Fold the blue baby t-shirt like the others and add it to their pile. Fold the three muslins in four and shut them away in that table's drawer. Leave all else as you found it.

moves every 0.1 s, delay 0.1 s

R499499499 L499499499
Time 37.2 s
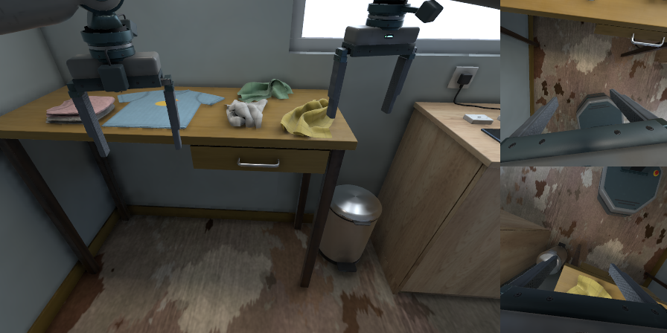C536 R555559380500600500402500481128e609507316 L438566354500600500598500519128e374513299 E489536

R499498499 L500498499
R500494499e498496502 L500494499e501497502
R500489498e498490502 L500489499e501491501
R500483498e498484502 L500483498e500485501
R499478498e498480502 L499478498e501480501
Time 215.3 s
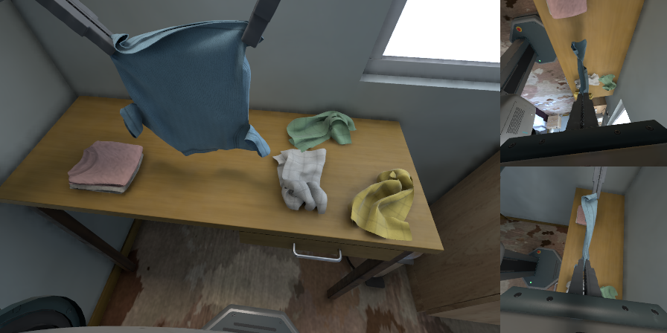C553 R491546341458591506513500599003e597491303 L434555351564576492512500599003e343540298 E507553

R497507459 L497510464500501504500
R496508457499500499500e501489490 L497510463500501504500
R496510455499500498500e498487490 L496511462500501504500
R496513453e496486490 L495511459501500504500
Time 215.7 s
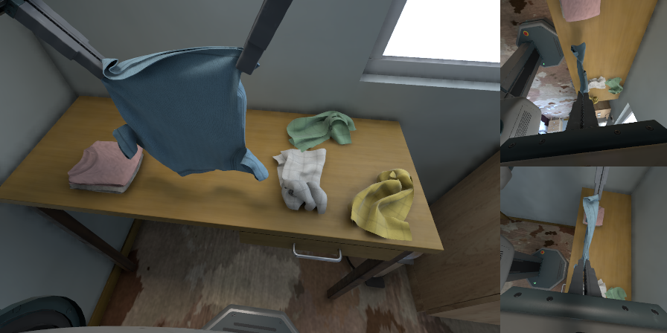C553 R489549327459591505513500599003e599488300 L432558339560579492512500599003e338541291 E507553

R496516454500500498500 L495512457501500504500
R497519459500499498500 L495513457500500504500
R498521465499499498500 L496515459500501504500
R499525477499500498500 L497517464500501504500
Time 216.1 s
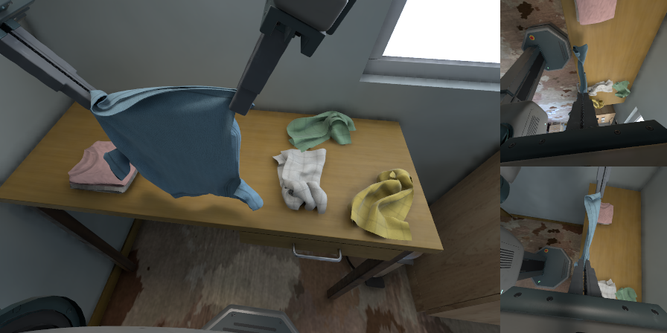C553 R488555313461592506512499599003e598483297 L431563325557582494512500599003e334543282 E507553

R500528488 L497518471500501504500
R501532497499500499500 L498521480500500504500
R502533504e492510512 L499525489500500505500
R503531512500500498500e492511514 L501529497500500505500
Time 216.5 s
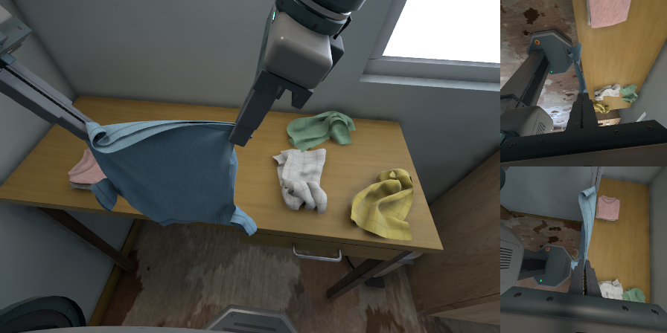C553 R487565309463593505513500599003e595483298 L429570317553585494512500599003e331545275 E507553

R504527520500500497500e493513515 L502531503501500504500
R505522528500500497500e494516517 L502529510501500503500
R506520534500500497500e496518517 L502525517501500503500
R507519538500500497500e496519517 L503521524e506500517
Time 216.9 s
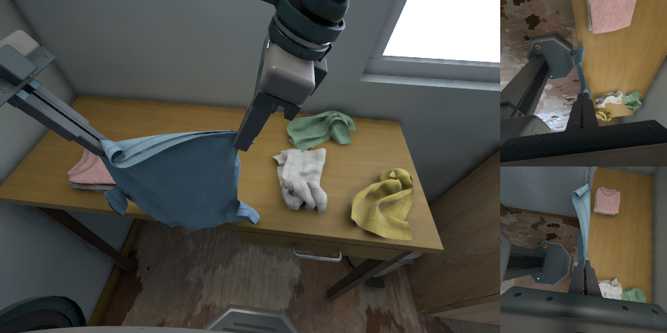C553 R488574317465594504512500599003e593487303 L430580318549587494512500599003e331546275 E507553

R507518537 L504518528
R506512527 L504512521
R504506513501500499500 L502505510501500501500
L501501502
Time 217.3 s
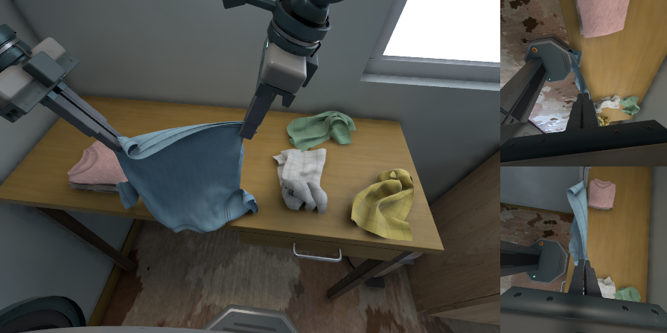C553 R490580328468595503512501599003e592494308 L431586326548587493512501599003e333546280 E507553

hold
hold
L501499499
hold
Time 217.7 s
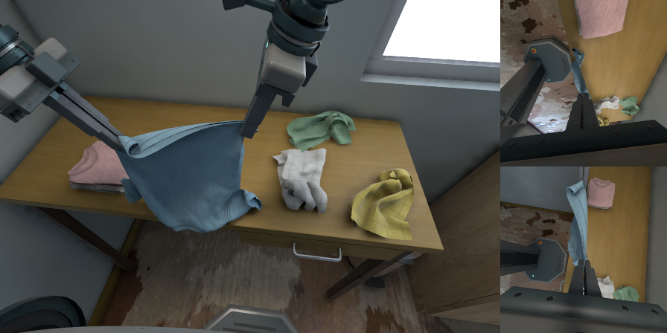C553 R490580328468595504512500599003e592494309 L431586327548588494512500599003e333547281 E507553

hold
hold
hold
R502506510500500499500 L502505511
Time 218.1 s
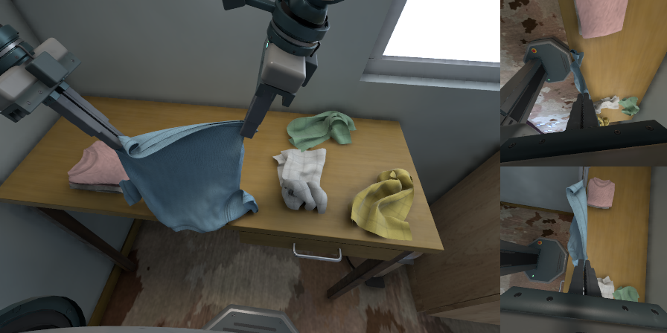C553 R490580328468595504512500599003e592494308 L431586327548588494512500599003e333546281 E507553

R504514522500500498500 L504511524500500501500
R505522530499500497500 L505516533500500502500
R506524532499500497500 L505519535
R505525530500500497500 L504520532501500502500
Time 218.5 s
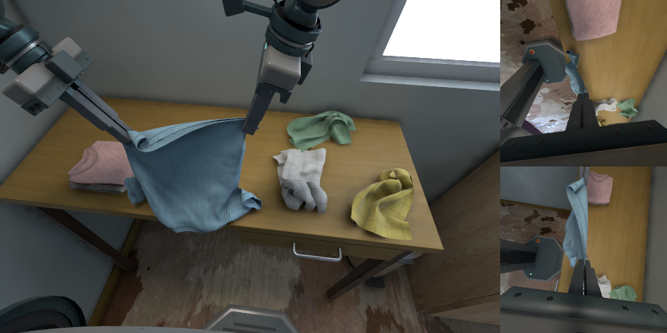C553 R491585336471596503512500599003e591497312 L432590335547588493513501599003e335547286 E507553

R505524529501500496500e488516514 L504521528501500503500
R505525528501500496500e487516514 L504522525501500503500
R505526528500500496500e486517514 L504524525501500503500
R506527529500500497500 L504525526501500503500
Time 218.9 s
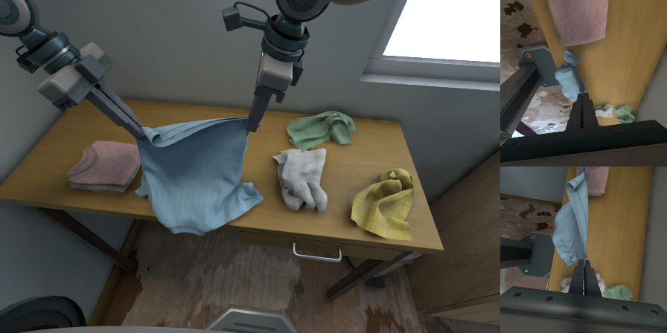C553 R492594346475597503512500599003e587504316 L433598345544589493513501599003e339549293 E507553

R505527529500501497500 L504525526502500503500
R506527528500501497500 L504525526502499504500e512504520
R506526528500500496500 L503525525
R505526528501500496500 L503524525501500503500
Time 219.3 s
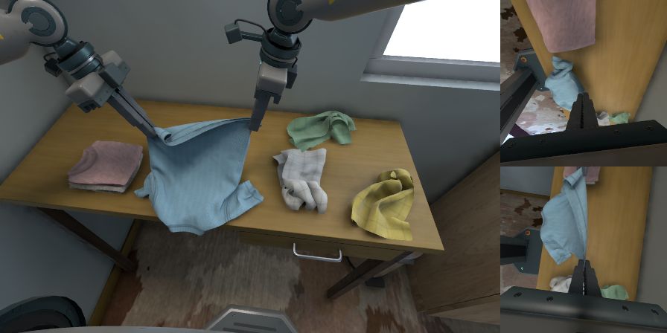C553 R494603356479598502512501599003e583510321 L434607354541591494512501599003e343551300 E507553

R504526528501500496500 L503525525501500503500
R505527528500500496500 L504525525501500504500
R505527528500500496500 L504524525
R505527528500500495500 L504523526501500503500
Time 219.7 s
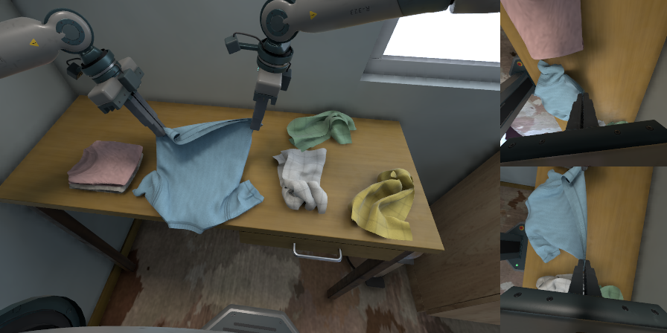C553 R495613366483599501512501599003e578518325 L435616363538592494512501599003e348553306 E507553

R505526528500500495500 L504523526501500503500
R505526528500500495500 L504523526501500503500
R505526527501500495500 L504522526501500503500
R505525525501500495500 L504520525501500503500
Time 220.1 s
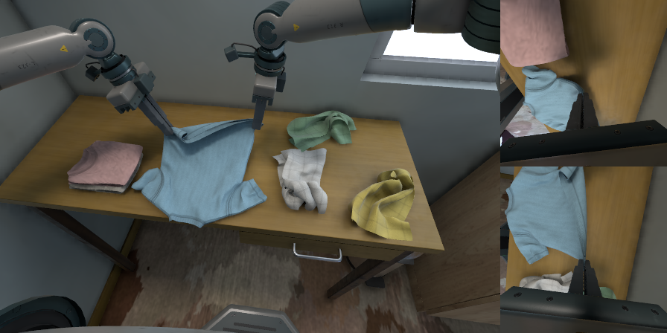C553 R496622376489599500512501599003e571526329 L436624372535593495513501599003e353557313 E507553

R504523523501500496500e475520508 L503519524
R503521522500500496500e475520506 L503518522501499502500
R504520520500501496500e476522506 L503516520501499502500
R503518518500500496500 L503514518501500502500
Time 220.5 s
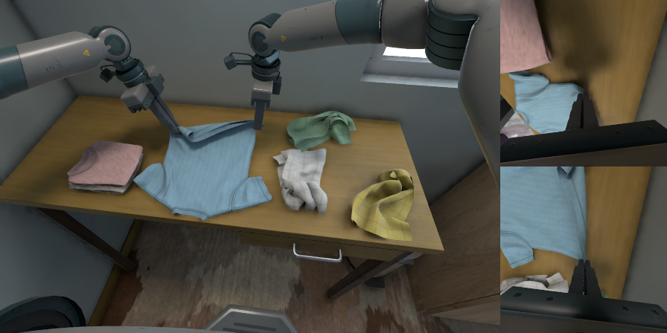C553 R497631385494600500512501599003e563533331 L437631381533594495512501599003e359560318 E507553

R503516516501500497500 L503512517501500502500
R503514514501500497500 L502511515501500502500
R503513513 L502510513
R502510511500500498500 L502508510501500502500
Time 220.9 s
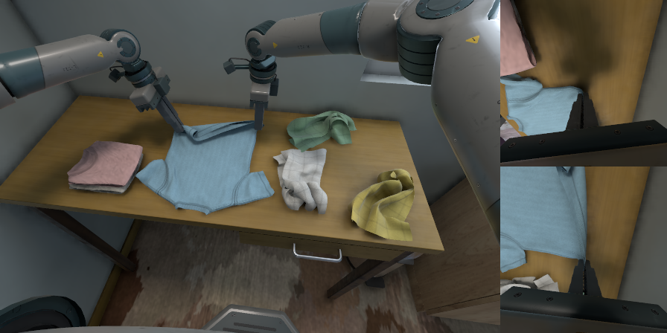C553 R498637390498600500512500599003e557539333 L438636387531595495512501599003e364562322 E507553

R503509509500500498500 L502506509
R502505505 L502503505
L501501502
hold
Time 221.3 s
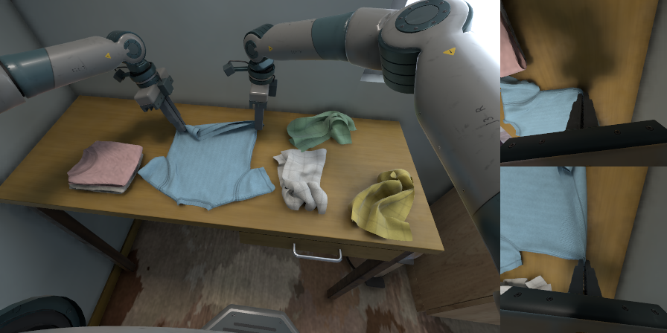C553 R499640394500600499512501599003e553544333 L438639390530595496512501599003e367563324 E507553

R501499499501500500500
hold
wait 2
R501499498
R501498498500500500523 L500498499500500500523
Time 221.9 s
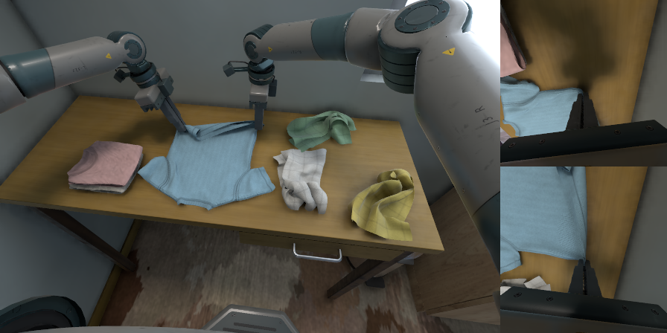C553 R499640394500600500512500599003e553544333 L438639390530595496512500599003e367563325 E507553

hold
hold
R501498499 L501497499
R502491498 L500491499500501500505
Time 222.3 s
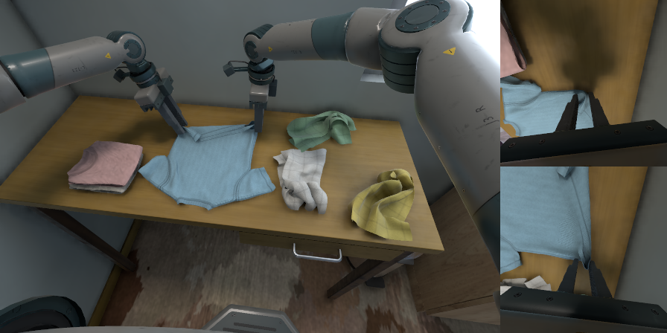C553 R499640394500600500512500599026e553544333 L438639390530595496512501599026e367563325 E507553

R504478498500499500500 L498480498501502500500
R505468497500496501503 L495472497502504500505
R504465495501493501500 L493469495503508500500
R502469492501488502500 L491472494504513500503e494487496
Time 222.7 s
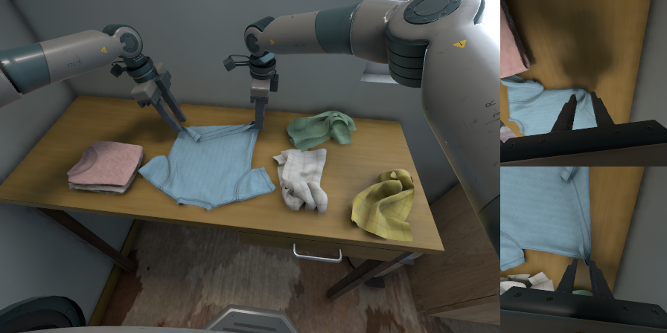C553 R500634394500600500511500599029e555540333 L437634389530595496514500599036e366561324 E507553

R498476489502484504500 L492476493505517500500
R495483485502481505496 L492481492505519501500
R491487480503479505500 L492484490505519501500
R487488476503479506500 L493486490506520501505
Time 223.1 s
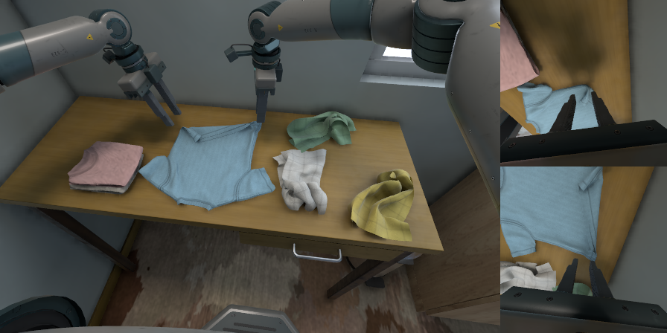C553 R499626391496600502494498600025e561534332 L434626388529596496531494595039e363557322 E507553

R484490471503479506500 L493488488506520501500
R479491467503479506497 L493490487506520501503
R476493462502479505500e508494497 L494491486506520501500
R471494459502479505500e503495498 L495493485506520501500
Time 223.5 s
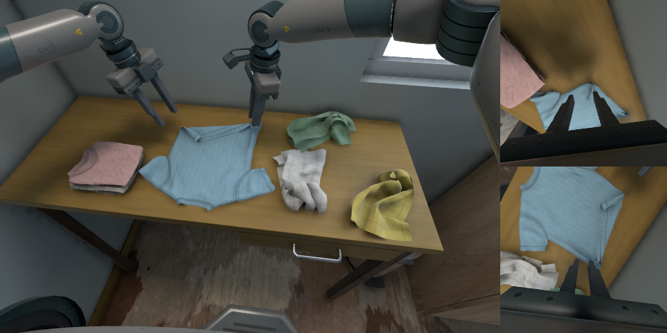C553 R494623382489599504469493595022e567531331 L431622384527596496553488584047e360556320 E507553

R467496456502479505500e499497499 L496494484505519501500
R468497457502481505500e497499500 L496495485505517500504
R472498462502484504500 L498497486504514500500
R480498472501489503497 L500498490503510500500
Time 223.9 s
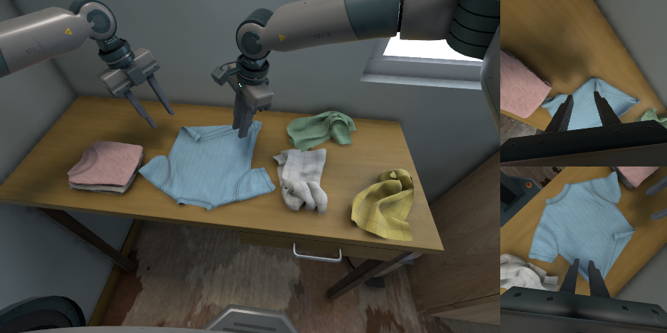C553 R483621368482598504448488584022e568528330 L430620380526597497570484569051e357555317 E507553

R488499484
L501499497
hold
hold
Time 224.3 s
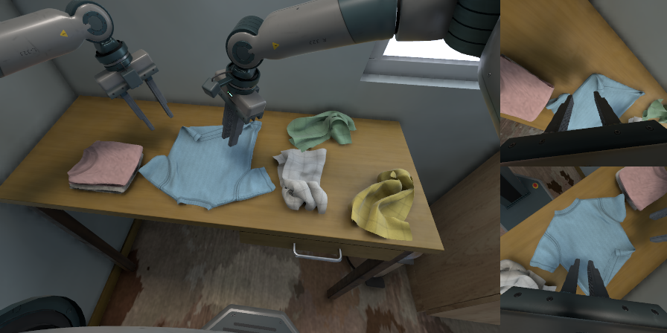C553 R478621361480598503440485579019e567527330 L429619377526597497576482562051e356555315 E507553

hold
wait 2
R499499497500502501500 L502499499500502501500
R497499495499504502497 L504500499501504502497
R495499493498507504500 L507501498501506503500
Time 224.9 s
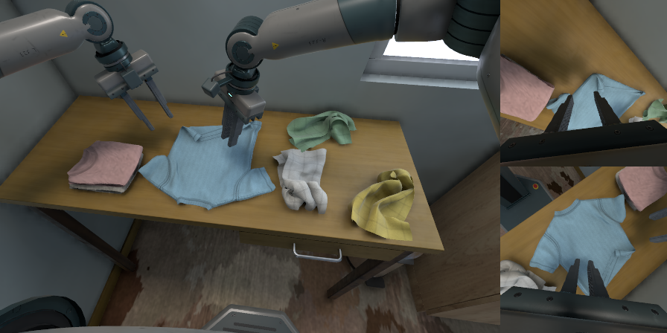C553 R477621361479598503440485579019e567528330 L429619377525597497576482562051e356555315 E507553

R493500491497509505496 L508502498502507503500
R491501489496511505500 L510503498502508504500
R489502487496513506500 L511503498503509504497e510496510
R488503486496513506500e502505501 L511503497503510504500e512497511
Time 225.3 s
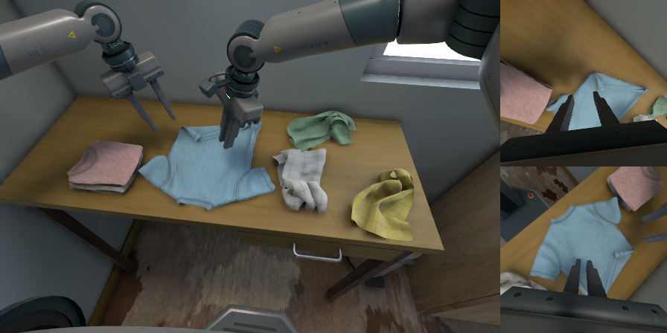C553 R475621359475597502449485585014e568528330 L431620377522598496582484555048e358555318 E507553

R488504486496514506495e501504501 L511504497503510504500
R488504485496514506500e500503501 L511504497502511505500
R488506485496514507500e500505501 L511505497502511505496
R488507485496513507500 L511504498502511505500
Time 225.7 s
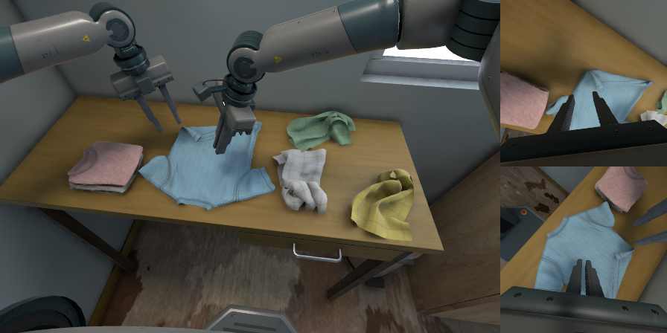C553 R470623354469595502465487593009e568529330 L435622376516599497588487545045e361554321 E507553

R488508485496513507500 L511504498503510504500
R488509483495513507500 L511504498502510504500
R488510483495514507491 L510504498502510505500
R488511483495514506500 L510504498502511505500
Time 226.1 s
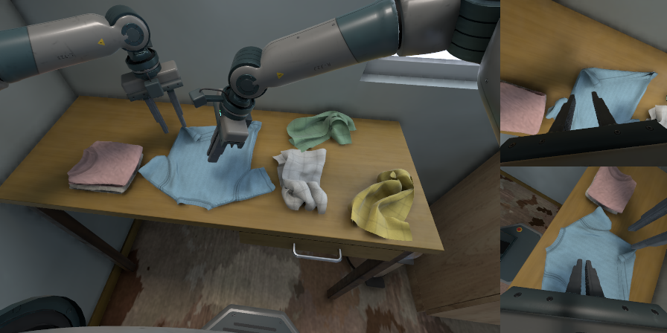C553 R466626350462592503481489598009e568530330 L438624376511599498594490533041e365554324 E507553

R488512483496514506500 L510504499502511505496
R488514483496514506500 L510504500501510505500
R488516482496513506500 L511504500501510505500
R489520483495512506500 L511504500501510504500
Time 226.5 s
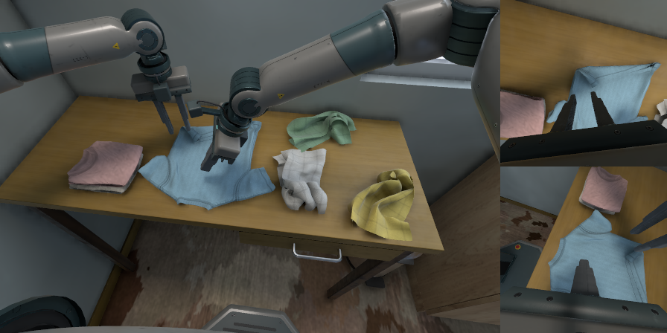C553 R461630344456590505498494600000e567532331 L442626376505600499598495520037e369555327 E507553

R491524484495510506500e495524504 L511505500501509504500
R495525489497507504500e497522503 L510506499501506503500
R498522493 L510507498
R499514494 L507507494e505503503
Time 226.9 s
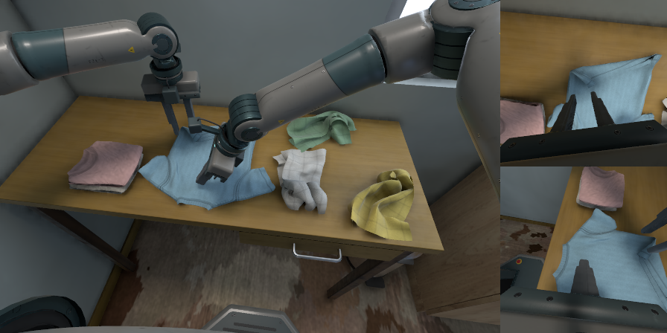C553 R458638339451587506511500599000e565538332 L445628376500600499599500510037e374555330 E507553

R499506491 L504506491500501500500
R499501488 L502507487
R499501485 L502509484
R499500484 L502510483
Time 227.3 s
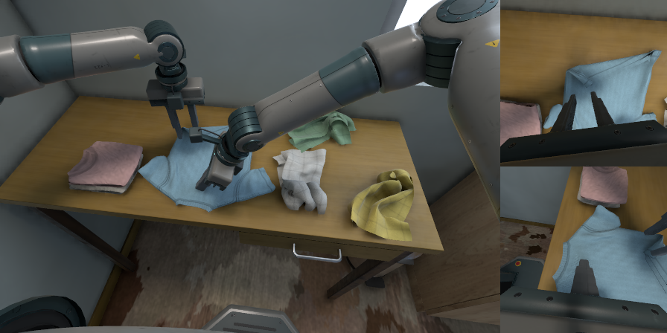C553 R457642337450587506512500599000e564541332 L447631374500600500600501509037e374556331 E507553

R499500484 L502509484
R500500485 L502508485
R500500487 L502507487
R500500491 L501504490
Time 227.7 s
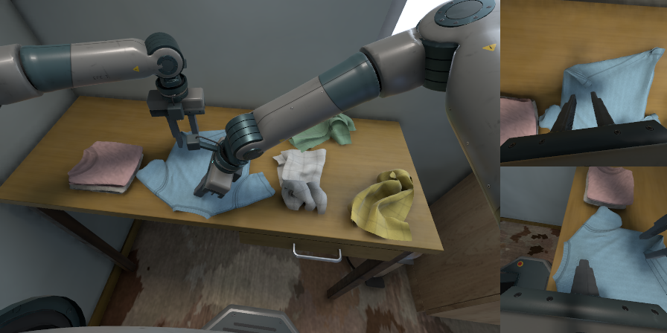C553 R457642332450587506512500599000e565543333 L447634369500600500600501508037e373558330 E507553

R500500494
hold
L501499499
hold
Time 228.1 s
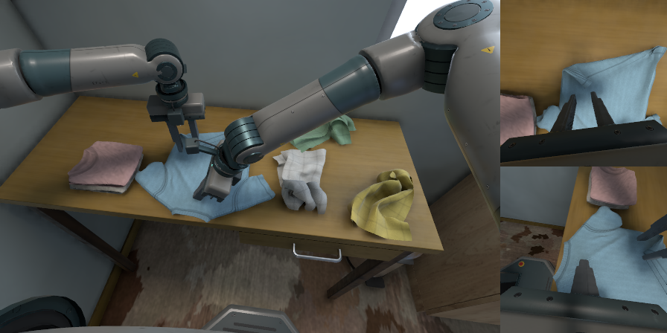C553 R457642330450587506512500599000e565543333 L447636367500600500600500508037e372559329 E507553

hold
L501503499500500500497
L501507498500500500495
L501511498
L501513498
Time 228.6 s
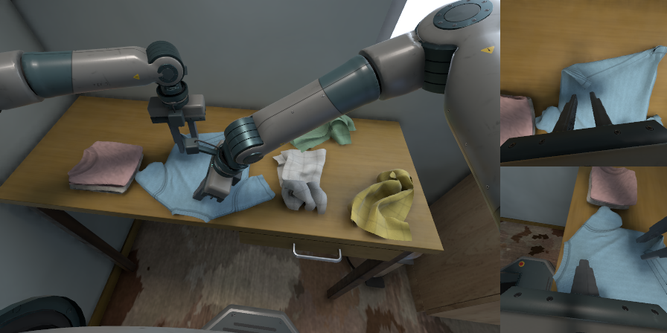C553 R457642330450587506512500599000e565543333 L447638367500600499600500508032e372559329 E507553

L501513498
L501512498
L501507502
L500503506
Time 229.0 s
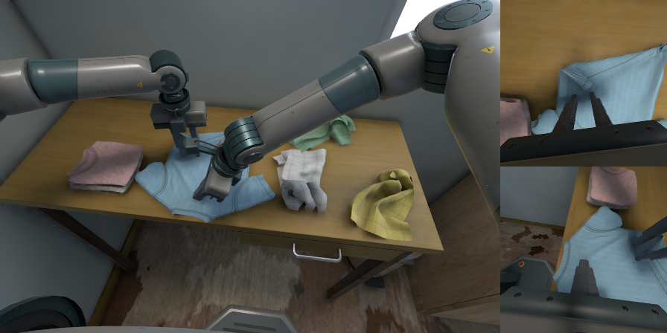C553 R457642330450587506512500599000e565543333 L447642367500600499600500509032e373562329 E507553

L500500512
L500499516501500500497
L500499520
L499499522
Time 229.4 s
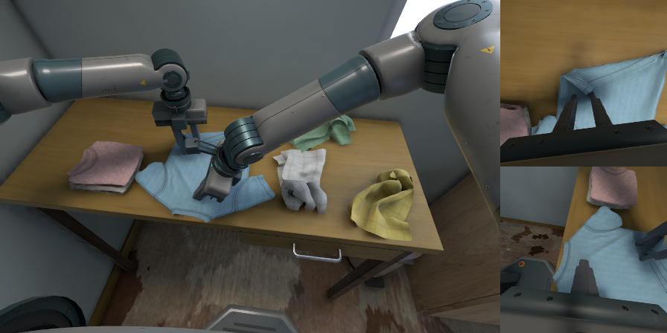C553 R457642330450587506512500599000e565543333 L447643371500600500600500508029e374562330 E507553

L499499523
L499498524
L499498524
L499498524
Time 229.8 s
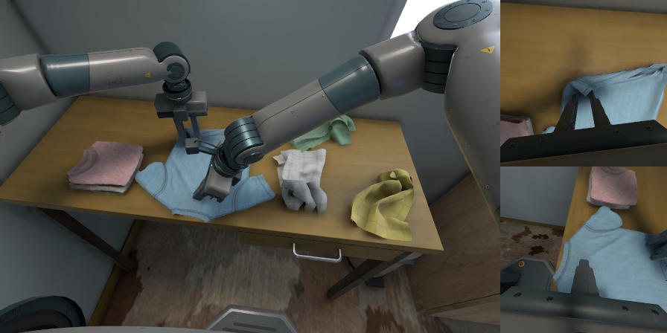C553 R457642330450587506512500599000e565543333 L447643379500600500600500508029e377563332 E507553

L498498524
L498498524
L498498524
L498498524
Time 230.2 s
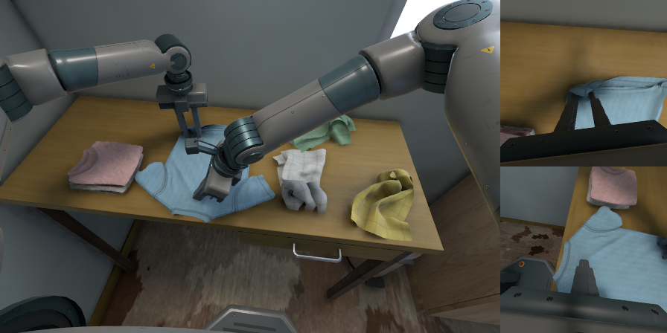C553 R457642330450587506512500599000e565543333 L446643388500600500600500508029e381563334 E507553

L499498523
L499498523
L498498524
L498498524
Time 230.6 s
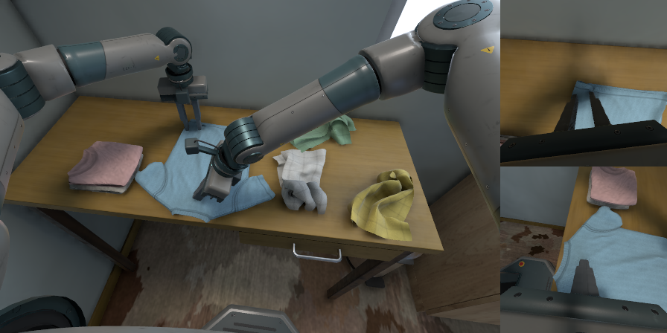C553 R457642330450587506512500599000e565543333 L445642396500600500600500509029e385563336 E507553

L498497522
L499497520
L499497516
L499496513
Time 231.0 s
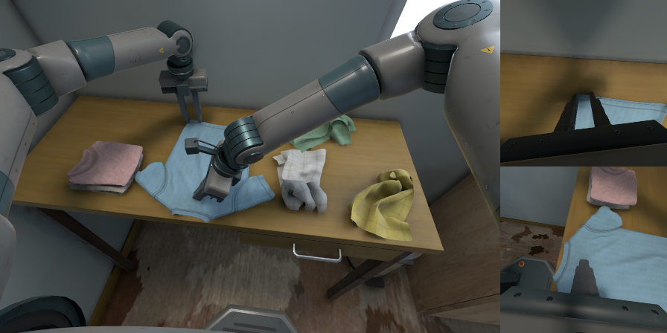C553 R457642330450587506512500599000e564543333 L444642404500600500600500508029e390563339 E507553

L500488509
L501479506
L502471503500501500500
L503467499500503500503
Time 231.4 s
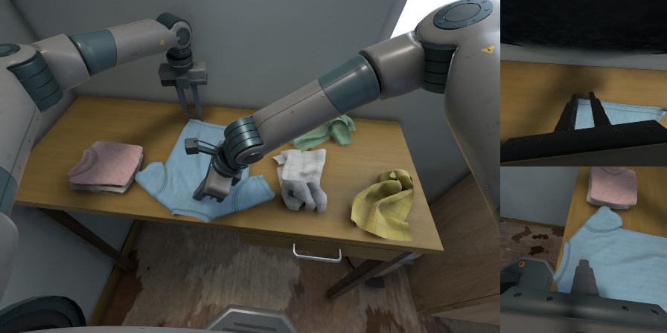C553 R456642330450587506512500599000e564543332 L444638407500600500600500508029e393561340 E507553

L507465492500505500500e502480503
L511467485500507501500
L513471479500508501500
L514477476500507500500
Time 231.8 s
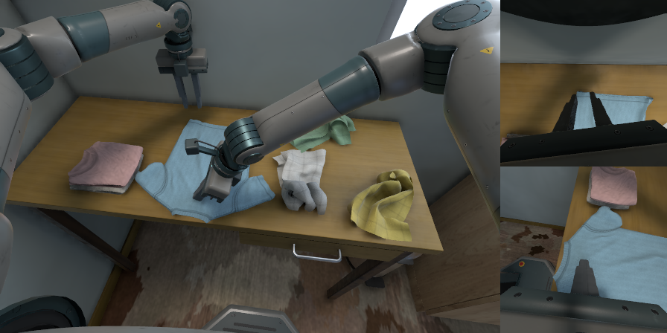C553 R457642330450587506512500599000e564544333 L446627405499600500600501502032e392555340 E507553

L511485482500505500500
hold
hold
hold
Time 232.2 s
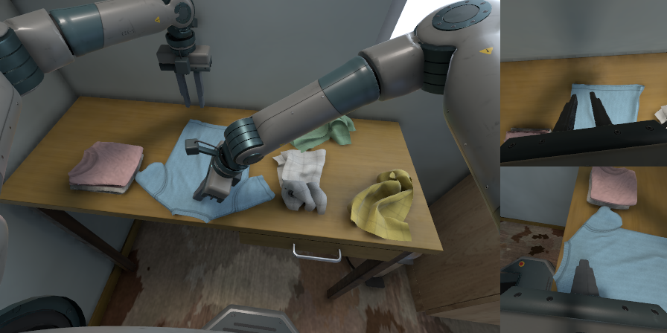C553 R457642330450587506512500599000e564544333 L449623400499600500600501497032e390552339 E507553

hold
R502494499501498499510 L503498498
R504487499502495497514e493477498 L505498497
R506479499503492495500e492466497 L508497496
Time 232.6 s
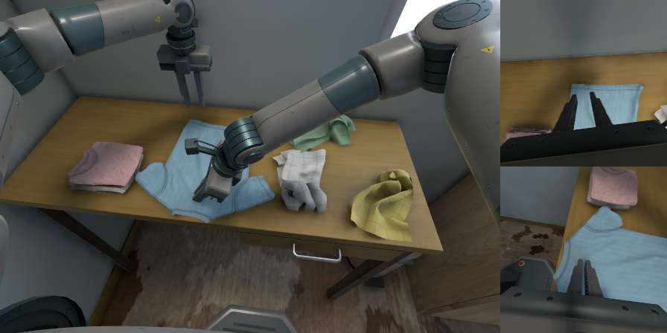C553 R457642330451587506511499599014e564543332 L450623400499600500600501497032e390552339 E507553

R508475499504490494506e491460495 L510497496
R509476500505487494500e491462494 L513497495500501500500
R511482500506485493500e494471495 L515499495
R513487501506482494500e497478495 L517499495500502500500
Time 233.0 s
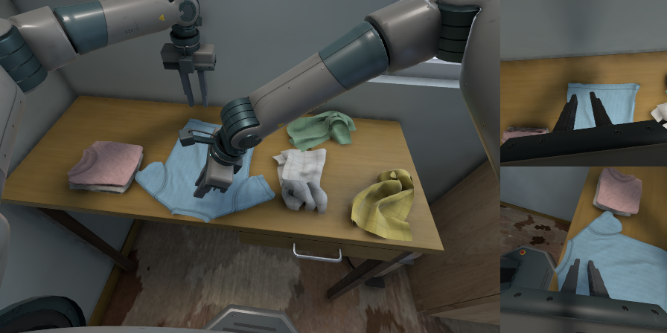C553 R459633331456590505498494600020e562530331 L453621399499600500600501496032e391551340 E507553

R515491501506479494503e503487497 L518500495500502500500
R516493501506478495500e505491497 L519500494500502500500
R516494501507477495500e508496498 L520500493500502500500
R516494501507477495500 L521500493500502500500
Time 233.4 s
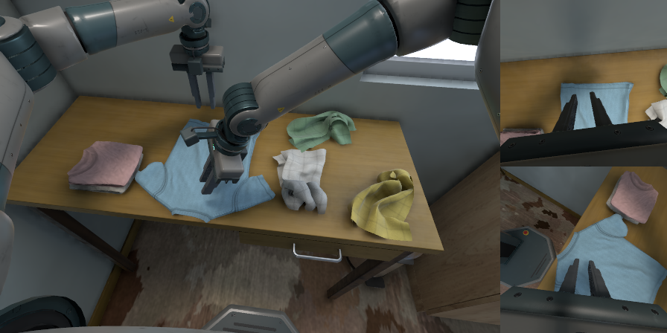C553 R464630331462592501474488596023e562523330 L459622397499600500600501494032e395551341 E507553

R516494501507477495500 L520500494
R516495501506477495500 L520500494500502500500
R517496501506477495504 L520500494500502500500
R517496501506477495500 L520500494500502500500
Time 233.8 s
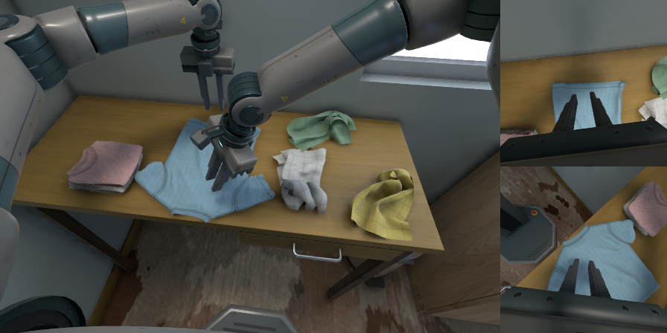C553 R469629332467594499448483583024e564522329 L466622395499600500600501492032e399552343 E507553

R517496501506477495500 L519501494500502500500
R517497501506477494500 L519501494
R517497501507477494500e503498499 L519501494500502500500
R517497502507477495500e503497499 L519501495
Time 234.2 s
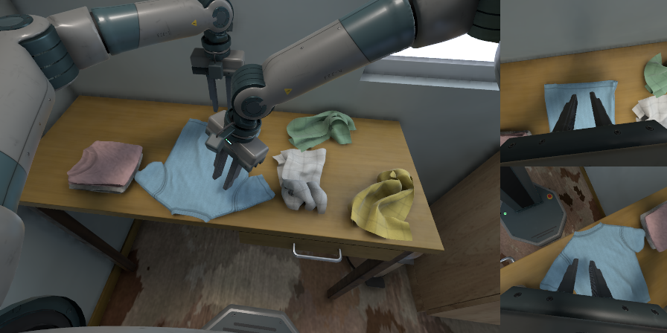C553 R475628333473596498426481565027e567522328 L472623394499600500599501490032e403552344 E507553

R517497502506477495503e504497499 L519502494500502500497
R518498501506477495500 L519503494500501500497
R518499501506477495500 L520505493
R518499501507477495500 L520506493
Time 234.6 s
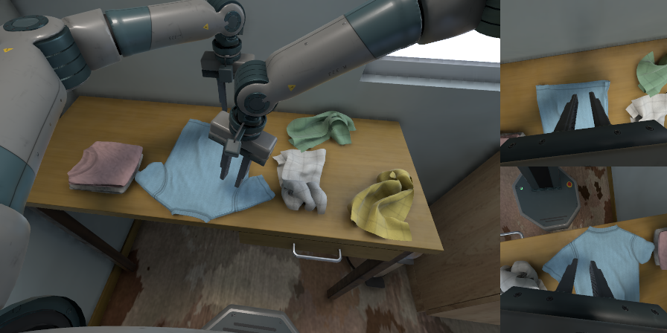C553 R480627334480598499410482540030e568521328 L478624392499600499599501488029e407553345 E507553

R518499502506477495500 L520507493
R518499502505477494500 L520508493
R519500503504477494500 L519510494
R521501503503477494500e505500499 L517511494
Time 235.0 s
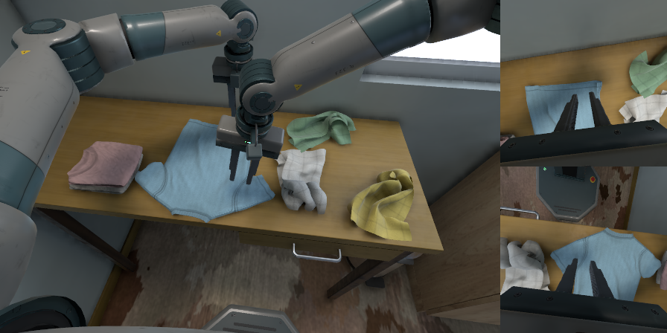C553 R486627335486599501402486513030e570520327 L485627390499600499599501488029e412554346 E507553

R522502503502477494500 L515511495
R523504502501476494500 L511512496
R522505502501477494500 L507513496
R519507502501478494500 L504513497
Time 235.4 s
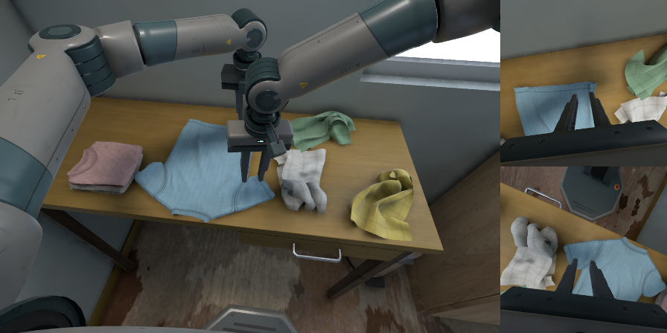C553 R494629336492600500401492485030e572520327 L490631389499600499599501488029e416557347 E507553

R514508501501480495500 L503513498
R509510500501483495500 L502512498
R505511499501487496500 L501512498
R502517499501492498500 L500510498
